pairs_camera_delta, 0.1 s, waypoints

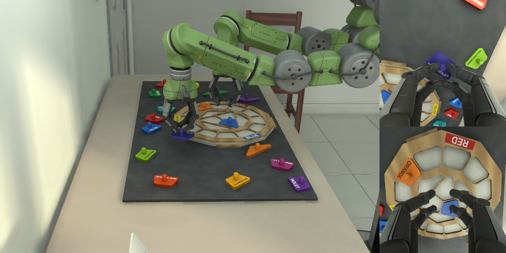R 119 -87 1519, -1 91 41, 98 10 -19, 27, tips 18 -21 146, 18 21 146, -18 21 147, -18 -21 146. L -28 1 1300, -2 91 42, -98 6 -18, 6, tips 18 11 145, 18 -11 145, -18 -5 143, -18 5 143. Base. Camera 632, 2 -91 -42

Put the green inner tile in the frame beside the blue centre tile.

R: position x=-7 y=-18 z=+38 rotation rx=-0.2 ry=+10.5 rz=+4.7 grip=+1 thumb thumb_x=+0 thumb_y=+1 thumb_z=+0 index index_x=+0 index_y=-1 index_z=+0 middle middle_x=+0 middle_y=+0 middle_z=+0 ring ring_x=+0 ring_y=+0 ring_z=-1 | L: position x=+18 y=-15 z=+31 rotation rx=-0.2 ry=+13.7 rz=+6.2 grip=-6 thumb thumb_x=+0 thumb_y=-24 thumb_z=-13 index index_x=+0 index_y=+33 index_z=-20 middle middle_x=+0 middle_y=+26 middle_z=-16 ring ring_x=+0 ring_y=-26 ring_z=-16 | base forward=+0 left=+0 turn_left=+0.0
